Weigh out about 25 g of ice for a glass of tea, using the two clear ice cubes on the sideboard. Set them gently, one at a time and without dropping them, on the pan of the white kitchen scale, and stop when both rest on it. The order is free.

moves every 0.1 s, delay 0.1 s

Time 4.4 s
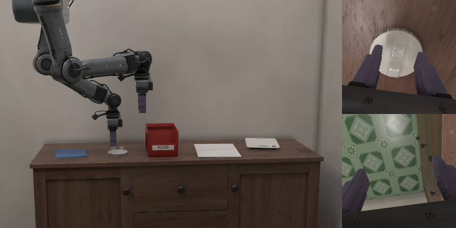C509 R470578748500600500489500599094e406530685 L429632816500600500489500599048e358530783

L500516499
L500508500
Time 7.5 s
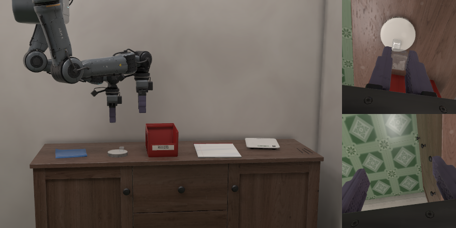C509 R470578748500600500489500599094e406530685 L429602815500600500489500599023e349527779

B511503500
B518504500
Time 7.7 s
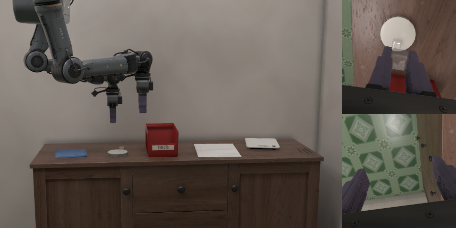C509 R471578749500600500489500599094e406530685 L430602816500600500489500599023e349527779

B525505500
B531506500
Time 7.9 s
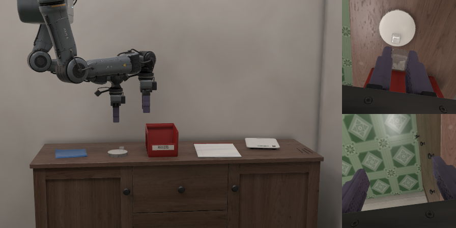C509 R475578750500600500489500599094e410530686 L435602817500600500489500599023e353527781

B536508501
B540509501
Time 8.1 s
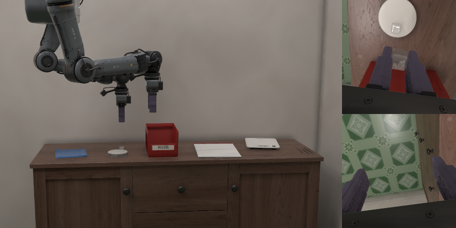C509 R483578752500600500489500599094e416530688 L442602819500600500489500599023e359527783

B545510500
B550510500
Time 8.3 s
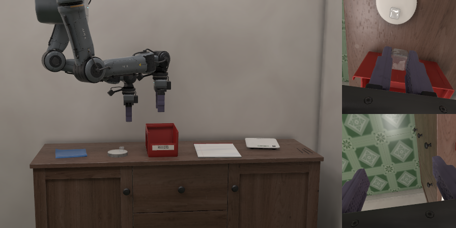C509 R491578756500600500489500599094e425530691 L451602823500600500489500599023e368527786

B555511501
B558512501
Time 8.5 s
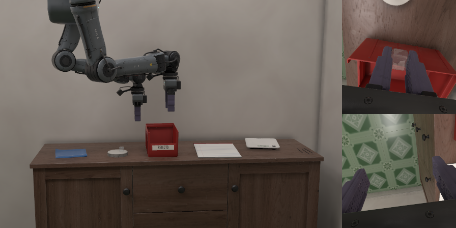C509 R503578759500600500489500599094e436530695 L462602826500600500489500599023e378527789

B562513500
B564514500
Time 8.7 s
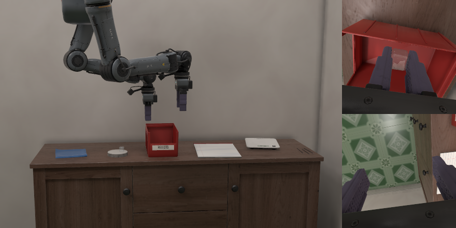C509 R515578764500600500489500599094e448530699 L475602830500600500489500599023e391527793

B566514501
B568515501
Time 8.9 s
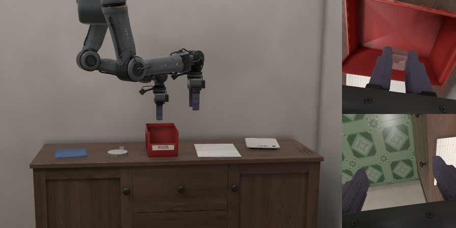C509 R530578768500600500489500599094e462530703 L489602835500600500489500599023e405527798

B570515501
B570515500
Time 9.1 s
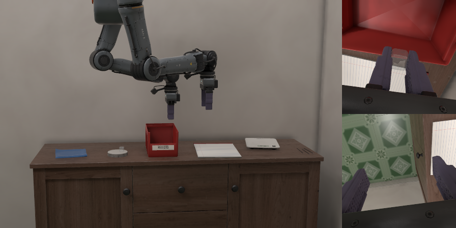C509 R544578773500600500489500599094e477530708 L503602840500600500489500599023e419527802

B570515500
B570515501
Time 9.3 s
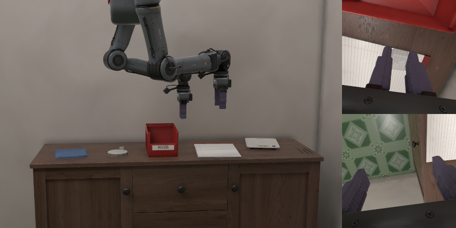C509 R560578779500600500489500599094e492530713 L519602845500600500489500599023e434527807

B569514501
B568514501
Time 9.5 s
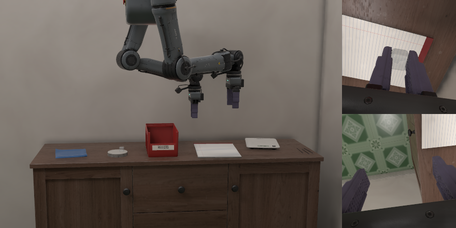C509 R575578784500600500489500599094e507530718 L534602850500600500489500599023e449527812

B565514501
B562513500
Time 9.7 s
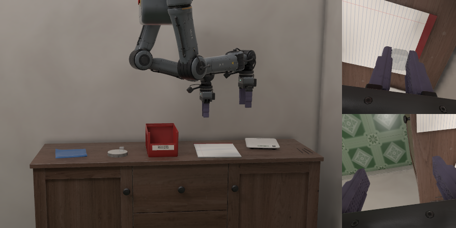C509 R589578788500600500489500599094e522530723 L548602855500600500489500599023e464527817

B559513500
B557512501
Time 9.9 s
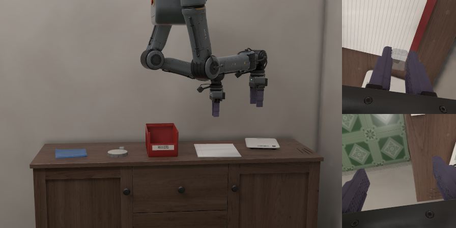C509 R602578793500600500489500599094e535530728 L561602860500600500489500599023e478527822

B552511501
B548510500
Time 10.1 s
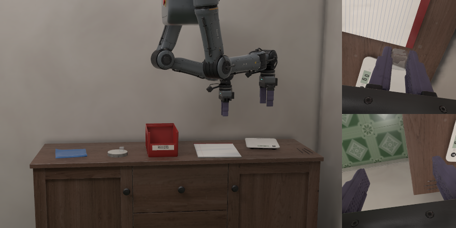C509 R614578797500600500488500599094e548530732 L573602864500600500488500599023e490527826

B543509500
B538508500
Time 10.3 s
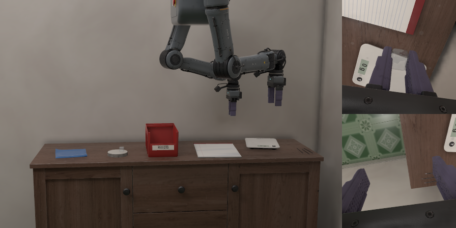C509 R624578801500600500488500599094e558530736 L583602867500600500488500599023e500527829

B532507500
B526506501
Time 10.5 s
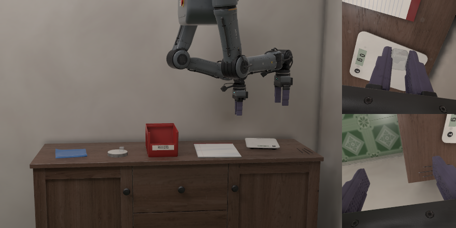C509 R632578803500600500488500599094e567530738 L591602870500600500488500599023e509527832

B521504501
B515503500
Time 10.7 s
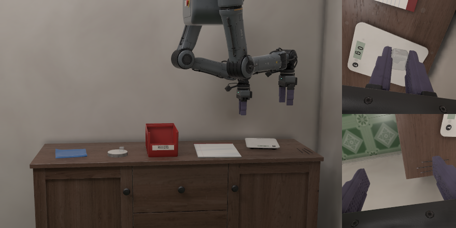C509 R637578805500600500488500599094e572530740 L596602872500600500488500599023e514527834

B509502500
hold
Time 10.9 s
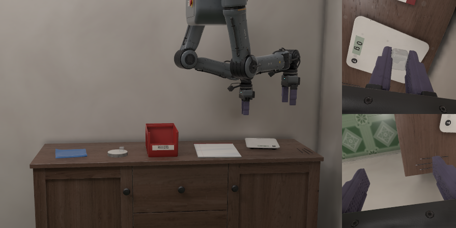C509 R640578806500600500488500599094e576530742 L599602872500600500488500599023e518527835

hold
hold
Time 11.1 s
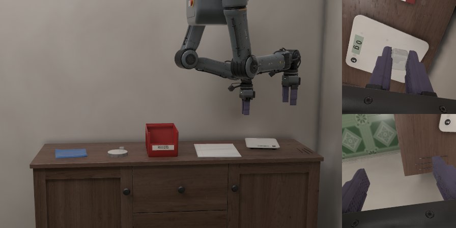C509 R640578806500600500488500599094e577530742 L599602873500600500488500599023e519527836

hold
hold
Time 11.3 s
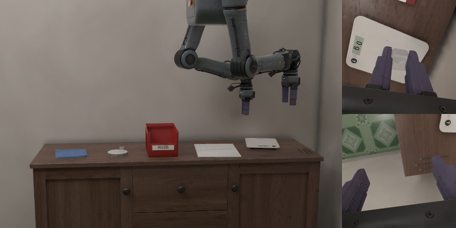C509 R640578806500600500488500599094e577530742 L599602873500600500488500599023e519527836

L508510500
L517522500
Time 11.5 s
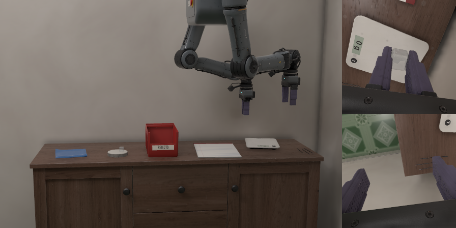C509 R640578806500600500488500599094e577530742 L599603873500600500488500599023e519527836

L525530501
L527536501
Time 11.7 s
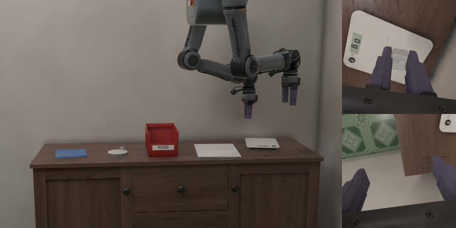C509 R640578806500600500488500599094e577530742 L604609873500600500488500599023e522529838

L526541501500501500500
L522543501
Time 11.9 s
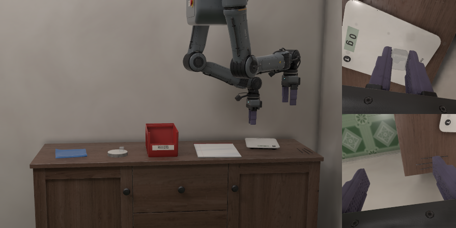C509 R640578806500600500488500599094e577530742 L610618873500600500488500599023e529531841

L515539501
L509533500
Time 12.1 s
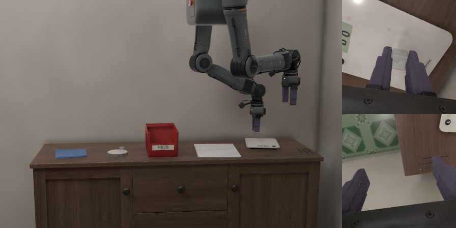C509 R640578806500600500488500599094e577530742 L614627873499600500489500599023e537532844

L504525500
L501517500
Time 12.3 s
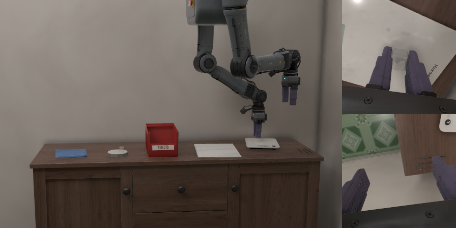C509 R640578806500600500488500599094e577530742 L616634873500600500489500599023e542533846

L500510500
L500506500500500500525
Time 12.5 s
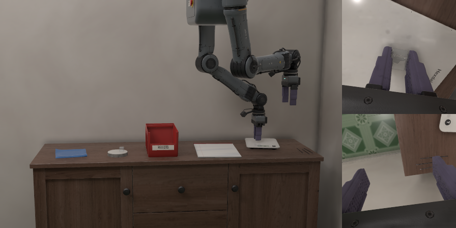C509 R640578806500600500488500599094e577530742 L616637873500600500489500599023e545533846

hold
hold
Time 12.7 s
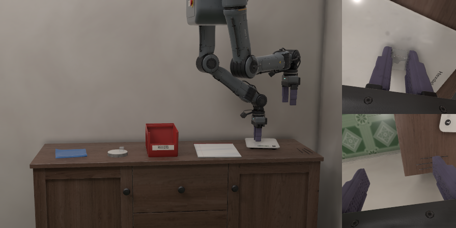C509 R640578806500600500488500599094e577530742 L616638873500600500489500599023e546533847

hold
hold
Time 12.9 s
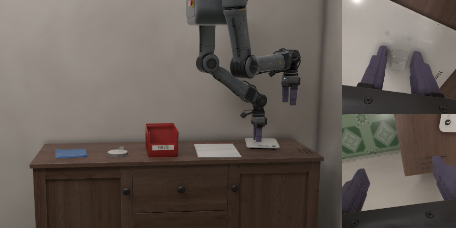C509 R640578806500600500488500599094e577530742 L616638873500600500489500599043e546533847

L500500500
hold
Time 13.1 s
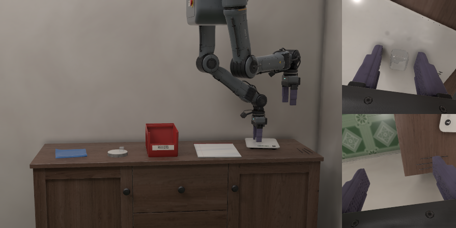C509 R640578806500600500488500599094e577530742 L616638873500600500489500599048e546533847

hold
L500488500
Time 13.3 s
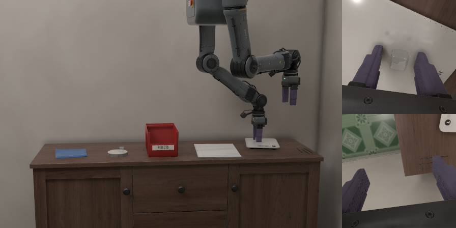C509 R640578806500600500488500599094e577530742 L616638873500600500489500599048e546533847

L500474500
L499463500500499500500
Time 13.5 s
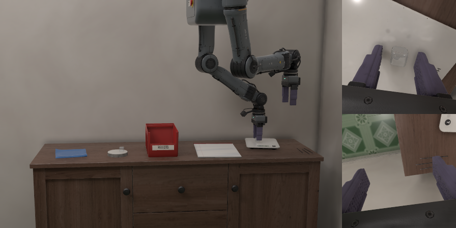C509 R640578806500600500488500599094e577530742 L616634873500600500489500599048e545533846

L499455500500498500500
L500451499500497500500
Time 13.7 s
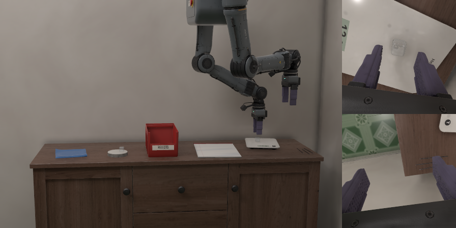C509 R640578806500600500488500599094e577530742 L616625874500600500488500599048e540533845

L500451499500497500500
L500457499500497500500
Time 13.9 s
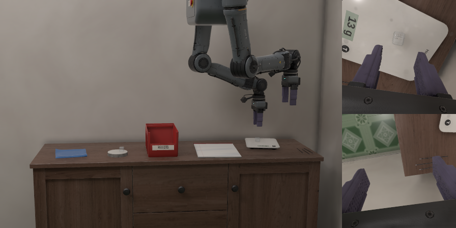C509 R640578806500600500488500599094e577530742 L616615873500600500486500599048e536532843

L500466500500497500500
L500481500
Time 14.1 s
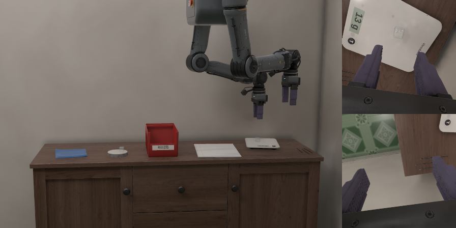C509 R640578806500600500488500599094e577530742 L616606873501600500484500599048e533531843

L500494500
hold
